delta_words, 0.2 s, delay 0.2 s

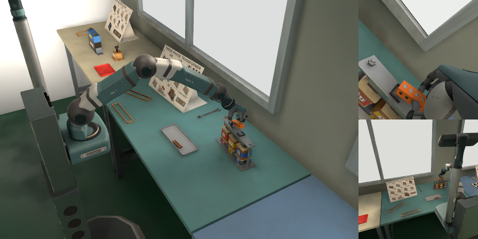R 282 967 1284, 5 99 -15, 92 1 39, 9, tips 18 30 106, 18 63 108, 7 44 64. Base. Camera 1994, 0 59 81, 100 1 0

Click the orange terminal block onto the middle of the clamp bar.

R right 1 near 1 tipright 1 close 9t500506498i501495498m500500500 B500500500
